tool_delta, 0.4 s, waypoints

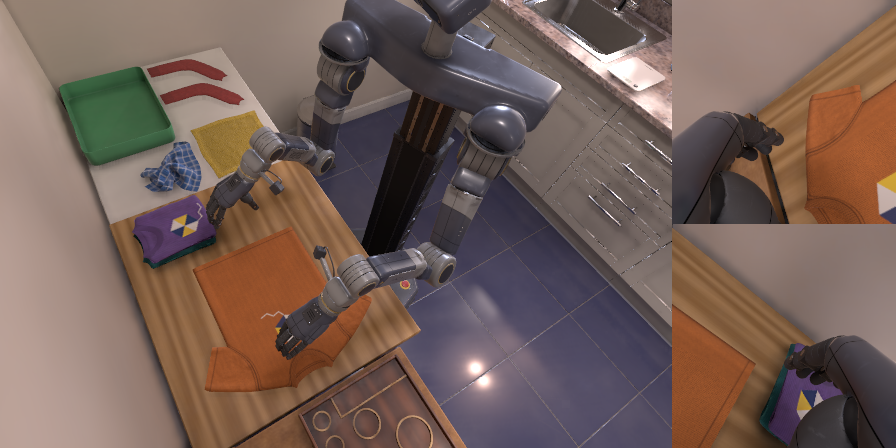R -180 953 630, 0 100 0, -85 0 -53, 96, tips 15 -12 123, 21 106 124, 4 106 125, -13 107 122, -28 104 102. L 15 952 316, 0 100 0, 85 0 52, 96, tips 15 12 123, 21 -106 124, 4 -106 125, -13 -107 122, -28 -104 102. Base. Camera 1945, 8 84 54, 100 -10 0

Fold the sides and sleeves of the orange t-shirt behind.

R501509515500500500479t500515501i500484501m500484500r500485500l500491504 L498491516500500500478t500484501i500516501m500516500r500516500l500509504
